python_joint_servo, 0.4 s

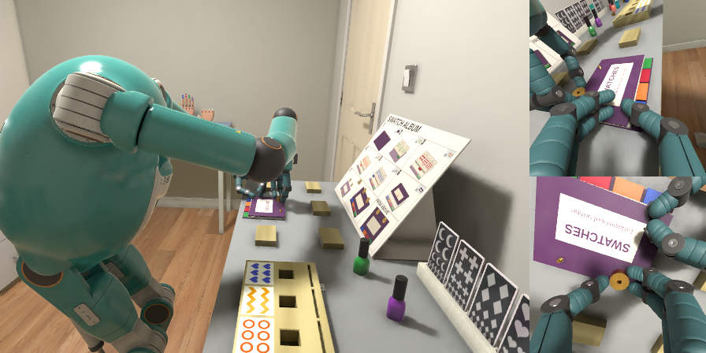R joints 92 18 -58 82 -112 102 155, 473 64 31, -1 -2 -100, -19 98 -1, 22, tips 0 -19 145, 12 19 147, -12 20 147. L joints 31 69 -34 125 -81 26 -161, 398 99 28, 27 -86 -43, -93 -11 -36, 7, tips 0 13 145, 12 -11 146, -12 -12 146. Torso joints 420. Base. Camera 294 -836 388, 13 94 -31, 99 -13 3
right.servo_j([1.599, 0.321, -1.008, 1.424, -1.953, 1.778, 2.711])
right.gripper.move(0.022)
right.move_thumb(0.000, -0.019, 0.145)
right.move_index(0.012, 0.019, 0.147)
right.move_middle(-0.012, 0.020, 0.147)
left.servo_j([0.540, 1.208, -0.599, 2.185, -1.409, 0.452, -2.804])
left.gripper.move(0.007)
left.move_thumb(0.000, 0.013, 0.145)
left.move_index(0.012, -0.011, 0.146)
left.move_middle(-0.012, -0.012, 0.146)
torso.move(0.420)
base.move(0.000, 0.000, 0.000)

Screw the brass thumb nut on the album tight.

right.servo_j([1.661, 0.351, -1.095, 1.409, -1.868, 1.705, 1.848])
right.gripper.move(0.027)
right.move_thumb(0.000, -0.022, 0.145)
right.move_index(0.012, 0.021, 0.147)
right.move_middle(-0.012, 0.021, 0.147)
left.servo_j([0.543, 1.203, -0.613, 2.172, -1.424, 0.458, -2.797])
left.gripper.move(0.011)
left.move_thumb(0.000, 0.019, 0.148)
left.move_index(0.012, -0.012, 0.146)
left.move_middle(-0.012, -0.007, 0.145)
